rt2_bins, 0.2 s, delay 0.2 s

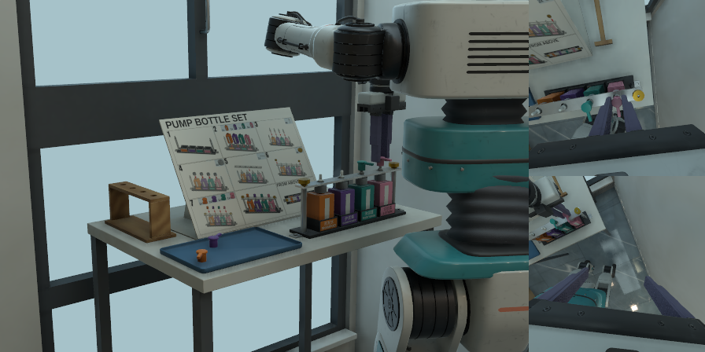R 315 -199 421, 0 0 -100, 0 -100 0, 128. L 480 63 156, 0 0 -100, 50 -86 0, 22. Base. Camera -1168 563 465, 97 -12 -21, -12 -99 0

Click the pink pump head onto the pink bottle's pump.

0 128 128 128 128 128 128 0 128 128 125 128 128 128 255 128 128 128
